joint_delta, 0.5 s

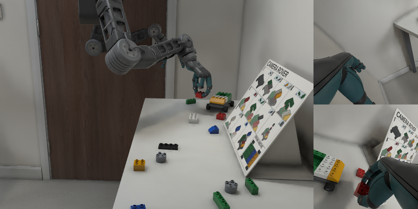R joints 10 43 -41 121 2 -100 91, 430 -264 95, -1 0 -100, 68 -73 0, 28, tips 15 25 125, 24 68 125, 6 68 125, -10 41 61. L joints -27 11 -4 139 1 -74 11, 361 231 121, 1 0 -100, -100 0 -1, 96, tips 15 12 123, 21 -106 124, 4 -106 125, -13 -107 122. Torso joints 385. Base. Camera 158 -1616 449, 6 96 -29, 100 -6 1

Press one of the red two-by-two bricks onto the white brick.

R637420453347536615346485t501505499i500498500m500498500r500500501 L500500500500501500500500 B500500500
